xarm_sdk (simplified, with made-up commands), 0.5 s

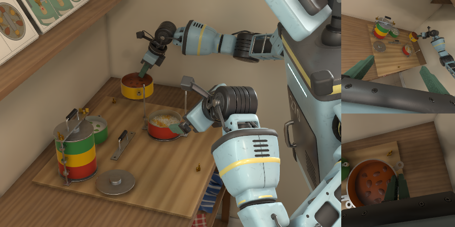R 503 -693 150, 43 -18 -88, -36 -93 1, 5. L 391 71 438, 33 -77 -55, -71 -59 38, 110. Base. Camera 505 1104 1074, -5 -85 -53, -100 6 0
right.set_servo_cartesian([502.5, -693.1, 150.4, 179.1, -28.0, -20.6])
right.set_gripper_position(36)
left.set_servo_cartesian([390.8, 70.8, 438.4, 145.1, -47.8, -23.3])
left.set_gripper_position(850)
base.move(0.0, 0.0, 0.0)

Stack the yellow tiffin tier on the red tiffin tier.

right.set_servo_cartesian([494.0, -692.1, 195.8, 179.8, -27.9, -0.4])
right.set_gripper_position(3)
left.set_servo_cartesian([390.4, 71.0, 438.2, 145.1, -47.9, -23.3])
base.move(-0.3, 0.0, 0.0)
